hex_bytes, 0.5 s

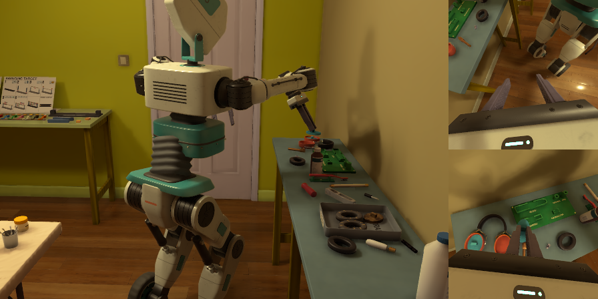R 412 490 1919, 48 83 -27, -50 0 -87, 14. L 4 513 2089, 19 82 -54, -94 0 -33, 72. Base. Camera 608, 0 30 95, 100 -1 0

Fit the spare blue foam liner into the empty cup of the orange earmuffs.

4E052A8A085881976BE7D8008008008008008006F3800800800
